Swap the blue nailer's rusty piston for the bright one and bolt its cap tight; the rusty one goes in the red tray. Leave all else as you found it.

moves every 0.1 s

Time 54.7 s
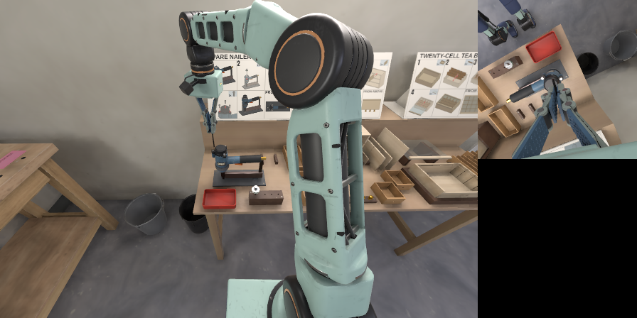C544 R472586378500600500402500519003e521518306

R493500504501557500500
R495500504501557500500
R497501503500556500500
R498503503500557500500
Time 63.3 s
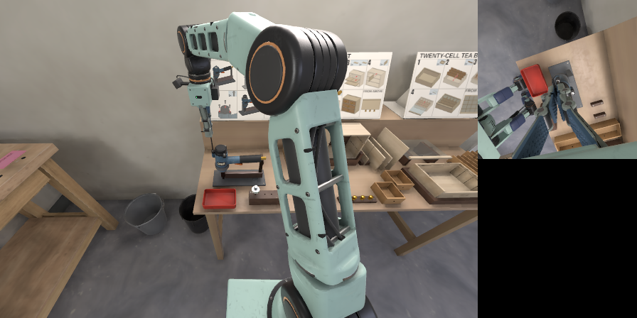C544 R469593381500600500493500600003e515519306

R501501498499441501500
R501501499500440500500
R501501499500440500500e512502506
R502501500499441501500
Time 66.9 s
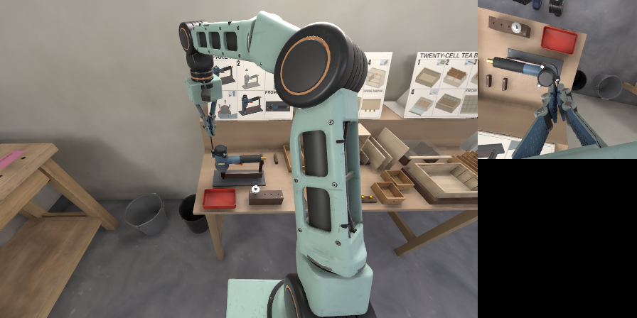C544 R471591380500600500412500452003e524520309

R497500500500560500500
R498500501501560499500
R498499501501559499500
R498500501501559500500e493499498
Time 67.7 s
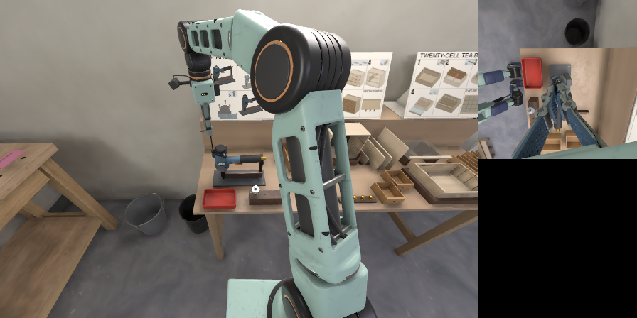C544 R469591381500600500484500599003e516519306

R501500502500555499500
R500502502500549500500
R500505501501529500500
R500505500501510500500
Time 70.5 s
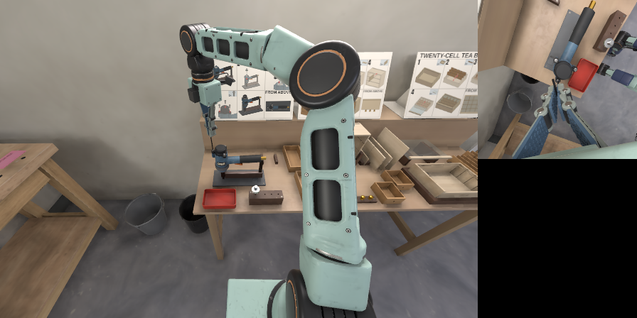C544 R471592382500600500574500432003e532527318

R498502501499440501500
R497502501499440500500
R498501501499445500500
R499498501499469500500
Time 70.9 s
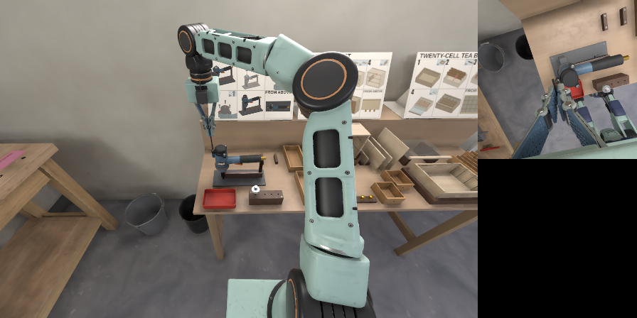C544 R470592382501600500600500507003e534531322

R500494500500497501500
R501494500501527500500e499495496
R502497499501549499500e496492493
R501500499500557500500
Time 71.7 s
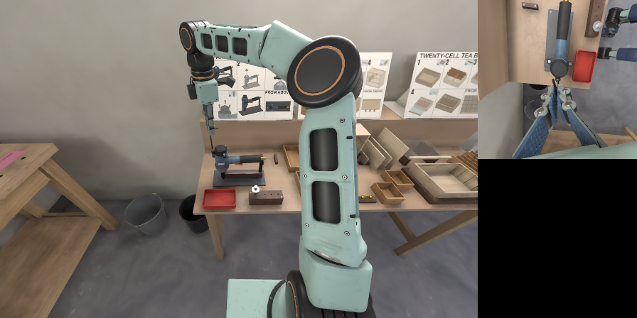C544 R471591381500600500527500404003e531525316

R500500498500560500500
R500500498500560500500
R499499497501560500500
R498500498501560499500
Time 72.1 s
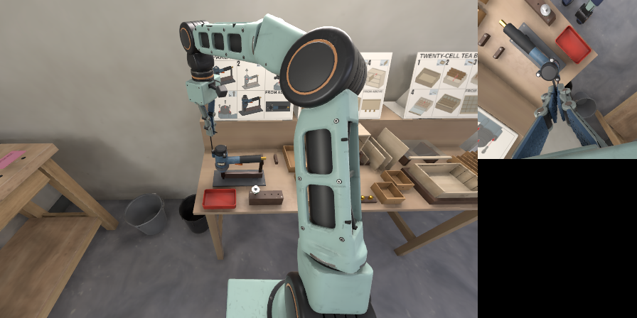C544 R471591380500600500441500419003e527522312

R499500498500559499500
R498500499500559500500e493497494
R498500499501560500500
R498500500501560500500
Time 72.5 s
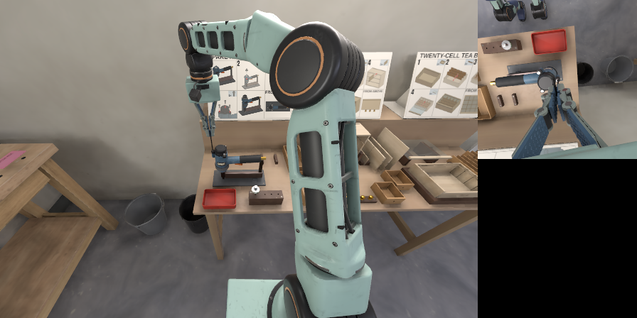C544 R470591380500600500400500494003e523520309

R498499501501560500500
R498500501500561500500
R498500501500560499500
R498500502500559499500
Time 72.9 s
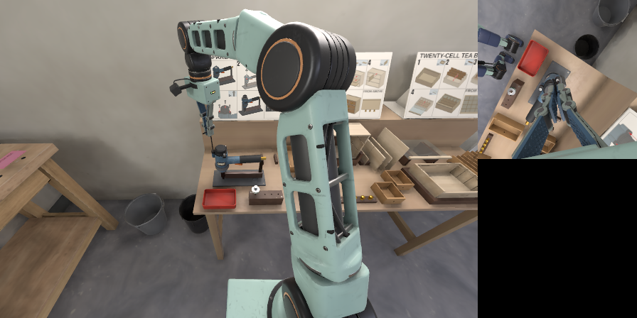C544 R469591380500600499433501574003e518519307

R499500502501559499500e494500498
R500500502501560500500
R500500502501559500500
R500500502501556500500
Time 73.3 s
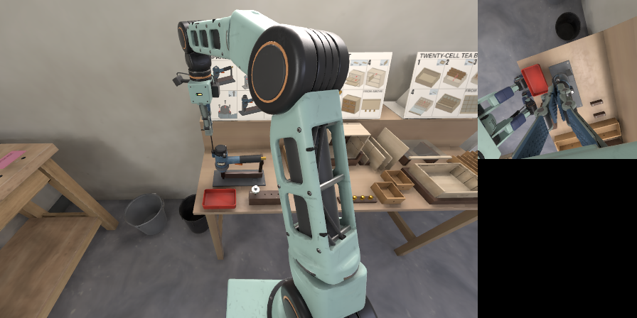C544 R469591381500600500515500599003e515519306

R500502502500549499500
R500504501500530500500
R500506500
hold
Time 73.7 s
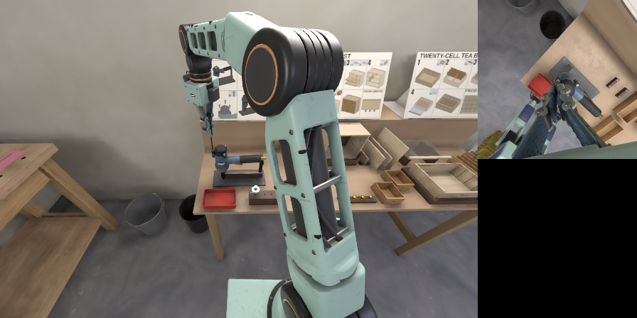C544 R469593381500600500549500587003e513519305

R500502500
hold
hold
R500501499500475500500
R499501499500451500500
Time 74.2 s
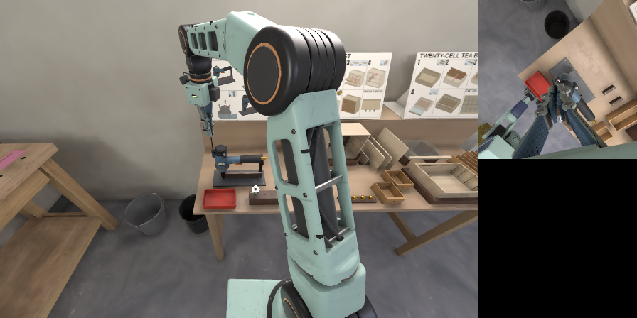C544 R469593381500600500526500597003e514519305

R500501498499441500500
R500501498499441500500
R501501498499440501500e512501505
R502501499500441501500
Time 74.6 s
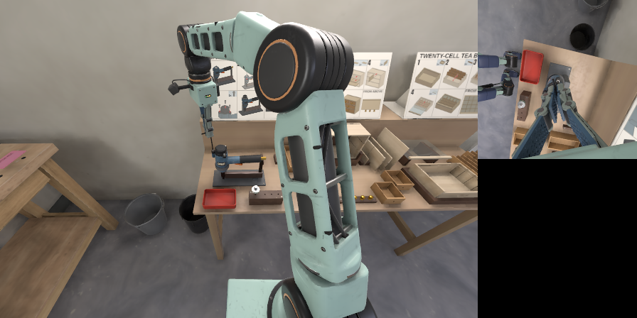C544 R469593380500600500442500581003e517519307

R502501499499441501500
R502501500499440500500
R502501500500439500500
R502502501500441501500
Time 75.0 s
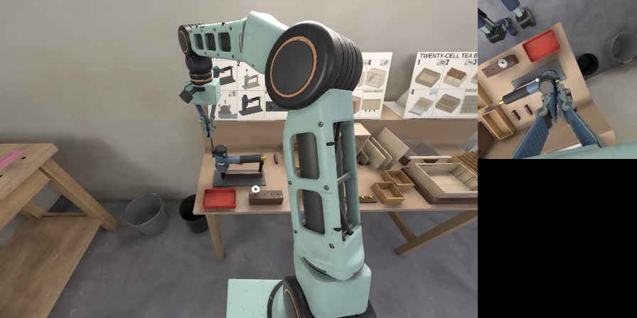C544 R470592379500600500400500505003e521519308

R502502501500441501500e512504508
R501502502500441500500
R501502502500441500500
R501502503499440501500
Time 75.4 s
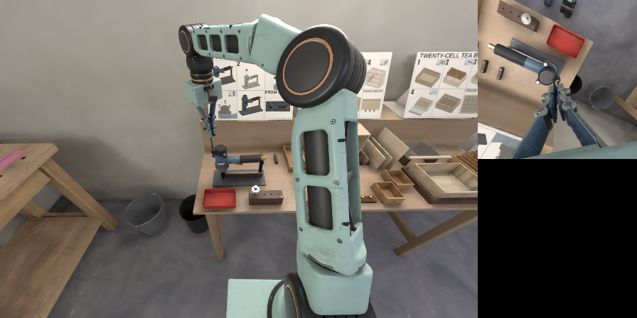C544 R471592380501600500433500426003e526521311

R501502503499440501500
R500502503499440501500e512508510
R499502503500440501500
R499502503499440501500
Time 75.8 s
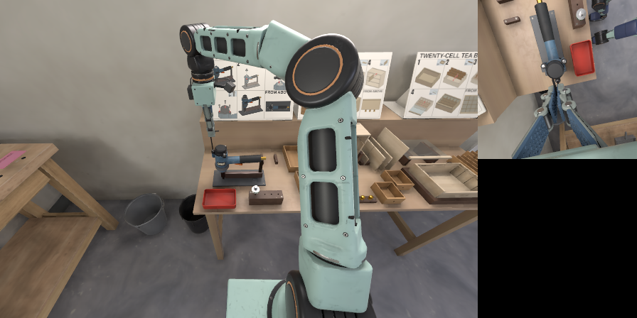C544 R471592381501600500516500401003e530524315

R498502502499441501500
R498502502499441501500
R498502502499440501500e510512512
R498502502499440501500
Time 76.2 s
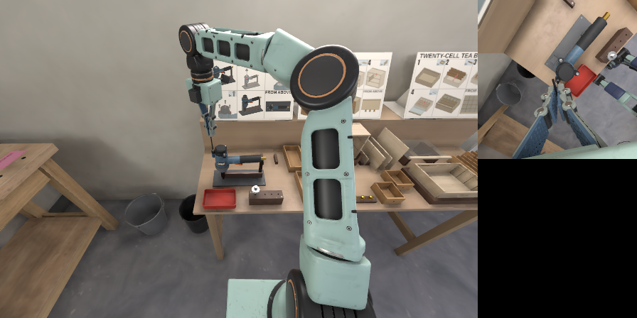C544 R471592382501600500587499451003e533529320

R498502501499441501500
R498501500499445501500
R498498500500468500500
R500494500500497500500
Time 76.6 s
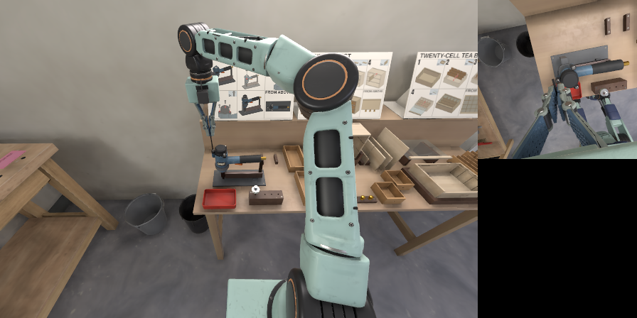C544 R470592382500600500600500509003e535532323

R501494500500527500500
R502497500501549500500e497493493
R501500499501558500500
R502500498500559500500
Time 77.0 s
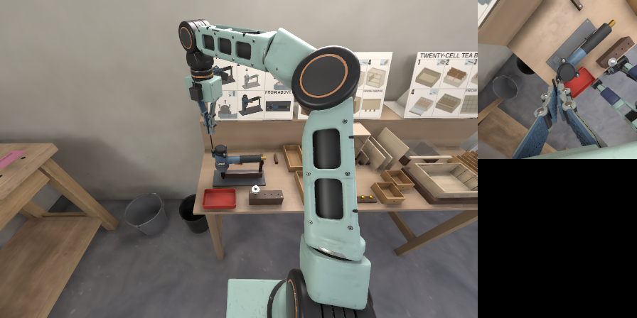C544 R471591382500600500581500442003e533529320

R502500498500560500500
R501500498501560499500
R500499498500559499500
R500499498501560500500e494492492
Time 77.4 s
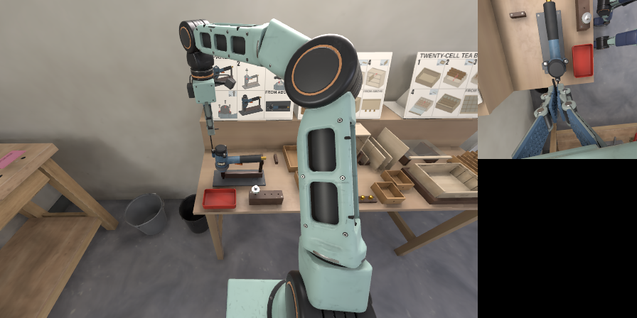C544 R471591381500600499506499400003e530524315

R500500498501560500500
R500500497500561500500
R498500498500560500500
R498500499500559499500
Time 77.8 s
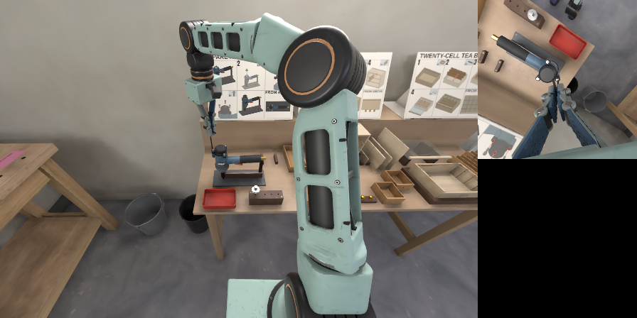C544 R471591380500600499425500433003e526521311

R498500499501560499500
R498500499501560500500
R498500499501560500500e493497495
R498500500500559500500
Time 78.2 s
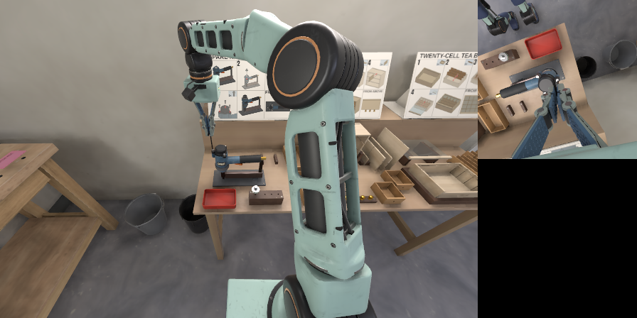C544 R470591380500600500401500517003e522520309

R498500501500560500500
R498500501501559500500
R499500501501560499500
R499500502500560499500
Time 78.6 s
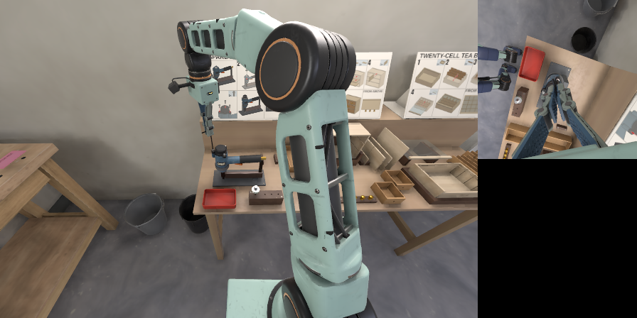C544 R469591380500600500452500588003e518519306

R499499503500560500500
R499500502501558500500
R500501501501555499500e495500498
R500502501500549499500
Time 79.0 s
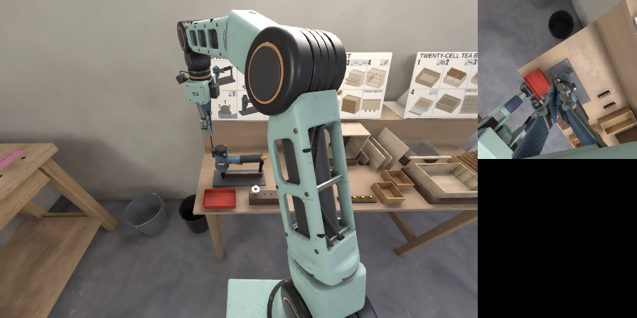C544 R469591381500600500533500594003e514519305

R501504502500529500500
R500505501500511500500
R500504500
hold
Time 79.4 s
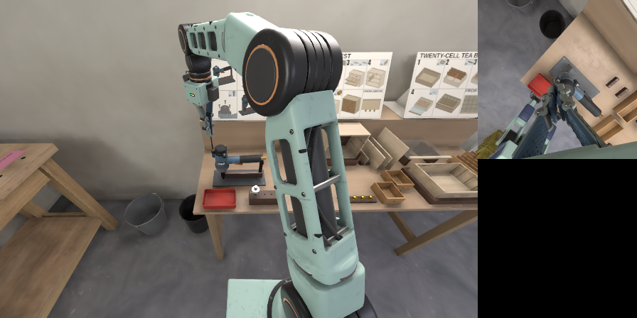C544 R469592381500600500550500587003e513519306

hold
R500501499500477500500
R499501498500454500500
R500501498500445501500
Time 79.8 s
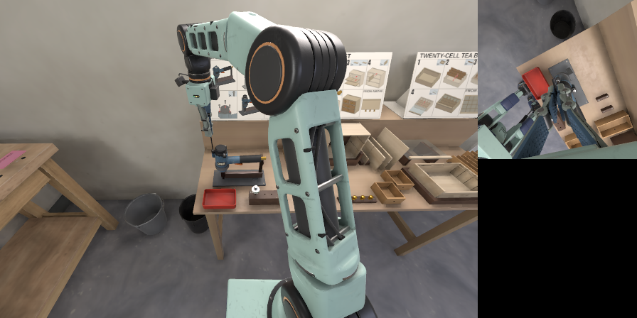C544 R469592381500600500509500600003e514519306

R500501499499445501500
R501501499499446501500
R501501499500446500500
R501501499500445500500
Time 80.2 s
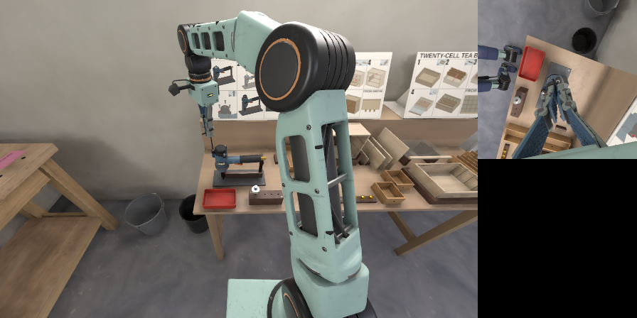C544 R469592380500600500433500574003e518519307

R501501499500446500500e511502506
R502501500499446501500
R502501501499446501500
R502502501499446501500
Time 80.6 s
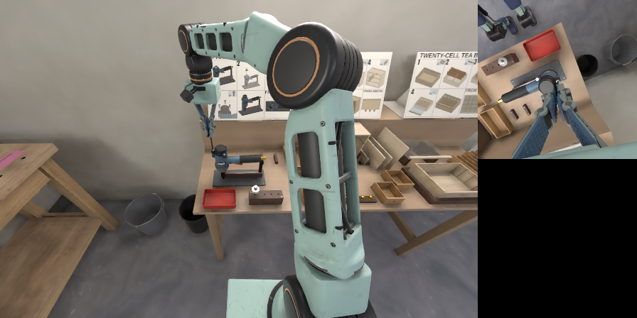C544 R470592380500600499400500502003e522520309

R502502501500445500500
R502502501500446501500
R501502502500446501500
R501502502500445501500
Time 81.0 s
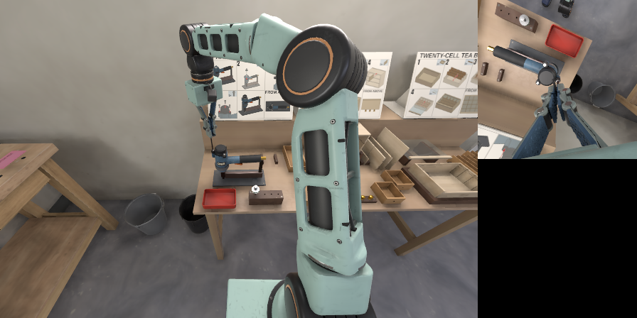C544 R471592380500600500430500429003e525521311

R500501503500450500500e510506509
R499498502500472500500
R499494501500497501500
R499494499501525501500
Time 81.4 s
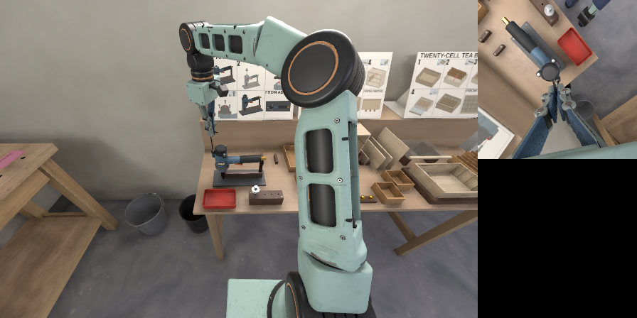C544 R471591380500600499452500412003e528523313

R498496499501544500500
R498500498500553500500
R498500499500554500500
R499500499501554500500
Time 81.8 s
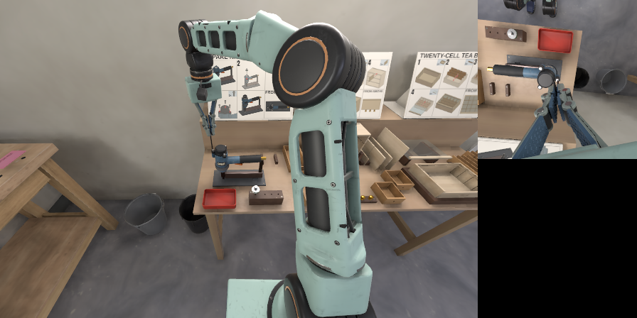C544 R470590380500600500404500472003e524520310

R498500500501553499500
R498500500500554499500
R498500500500554500500e493499498
R499500501501554500500
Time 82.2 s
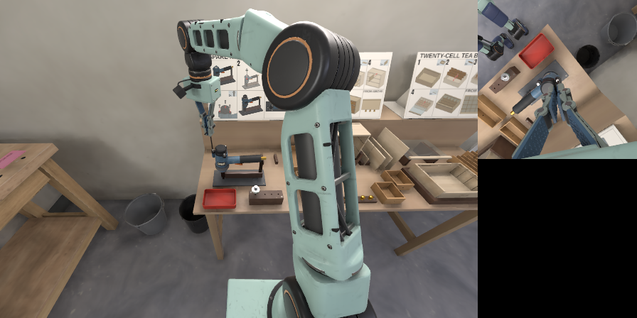C544 R470591380500600499409500541003e520519308

R499500502501554500500
R498500501500554500500
R499500502500554499500
R499500502501553499500
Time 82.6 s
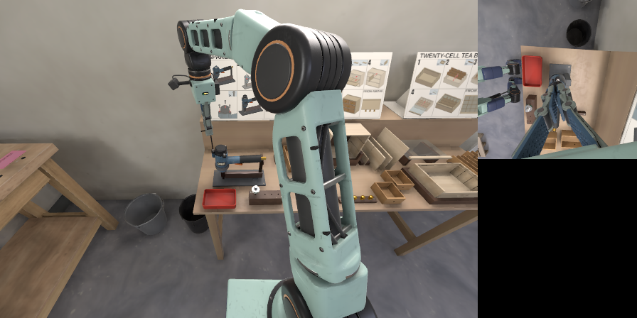C544 R469591381500600499476501597003e516519306

R499500502501554500500
R500500502501553500500
R501501502500548500500
R501504501500529500500e499501501
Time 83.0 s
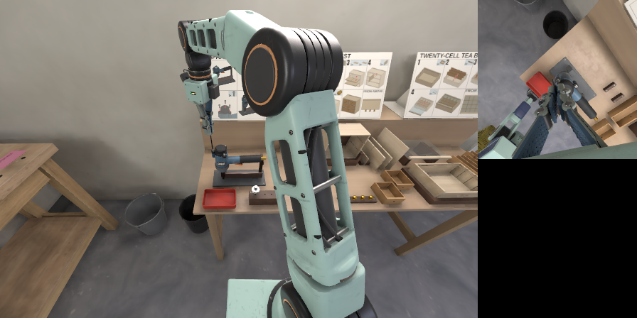C544 R469591381500600500541500591003e513519305

R501506500500510500500e502501502
R501505500e501500501
Re500500501
hold
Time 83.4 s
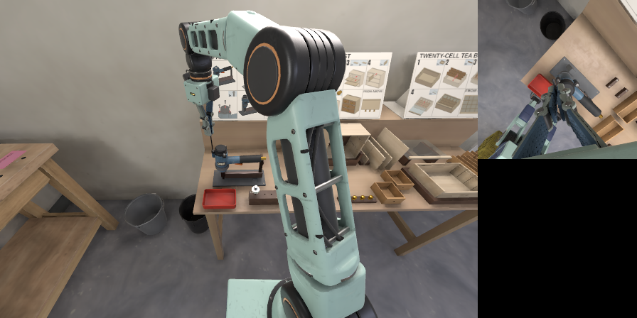C544 R469592381499600500550500587003e514519305

hold
R500501500
R500498500
hold
R500500500
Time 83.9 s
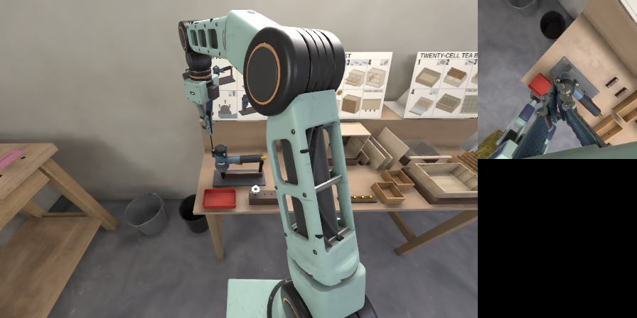C544 R469591381500600500549500587003e514519305

R500503500
R500505500
R500504500
hold
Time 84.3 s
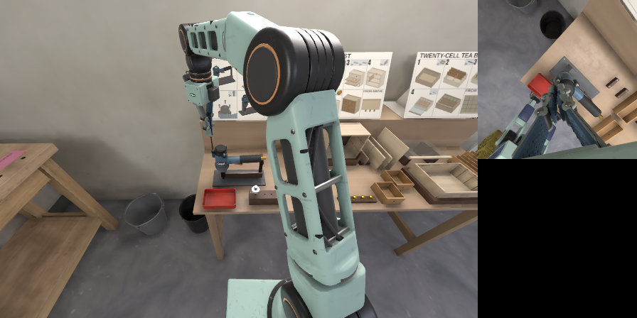C544 R469592381500600500549500587003e513519305

hold
R500501499500477500500
R500501498500453500500
R500501498499443500500
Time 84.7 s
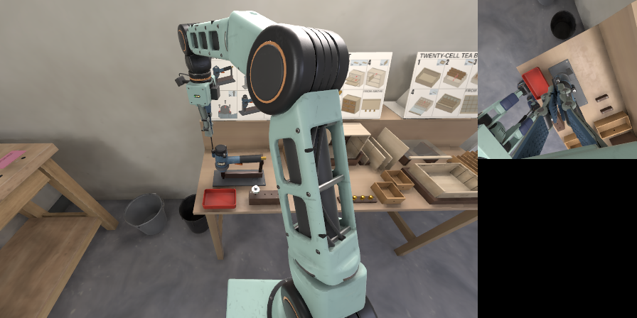C544 R469592381500600500518500598003e515519305

R500501498499443500500
R501501499499444500500
R501501499499443501500
R502501499499443501500e512501505
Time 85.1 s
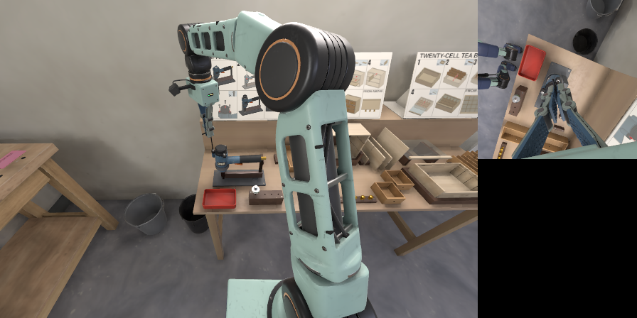C544 R469592380500600499430500571003e518519307

R502502499500443501500
R502502500500443501500
R502502500499443500500
R502502501499444500500
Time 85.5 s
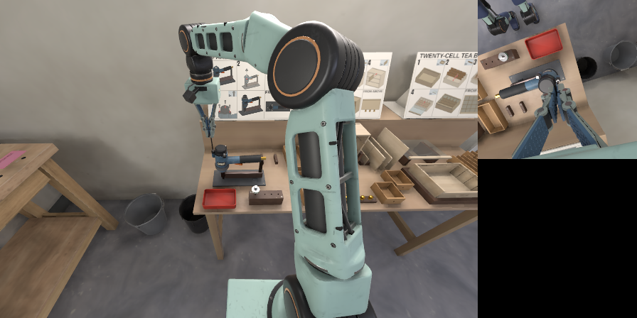C544 R470592379500600500400500494003e522520309

R502502501500444500500e511504508
R502502501500444501500
R501502502499443501500
R501502502499443500500
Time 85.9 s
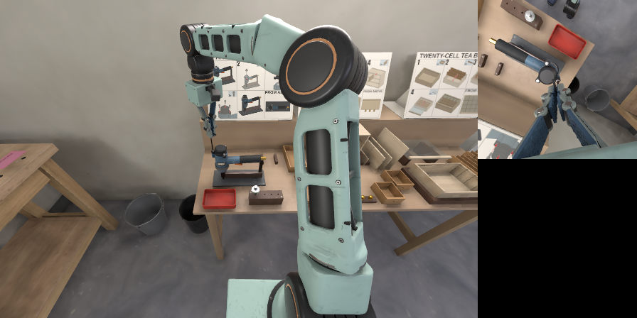C544 R471592380500600500438500422003e527521312

R500502502500443500500
R500502502500442501500
R500502503499443501500e510510512
R499502503499443500500
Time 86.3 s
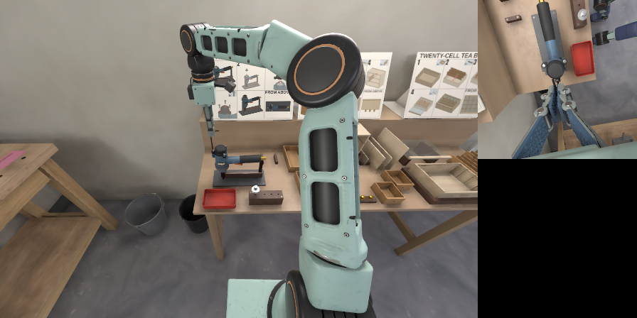C544 R471592381500600500519500402003e530524315

R499502503499443501500
R499502502499444501500
R498502502499443501500e508511511
R497502501499444500500
